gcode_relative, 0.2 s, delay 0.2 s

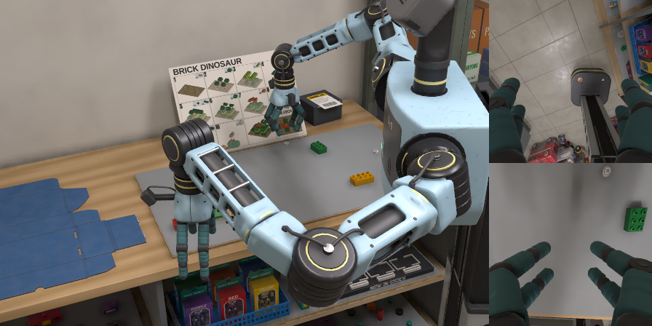R 333 -582 140, 0 0 -100, -88 -48 0, 45, tips 18 -30 131, 19 30 131, -19 30 131, -19 -29 131. L 489 228 297, 0 0 -100, 0 -100 0, 112, tips 19 66 131, 19 -66 131, -19 -66 131, -19 66 131. Base. Camera 322 1175 1012, 7 -87 -49, -100 -6 -4

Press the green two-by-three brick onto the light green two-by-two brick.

T1 G91 G1 X-27.5 Y-23.4 Z-25.3 A0.2 B-0.4 C0.9 S44.1
T2 G91 G1 X0.2 Y-0.3 Z0.0
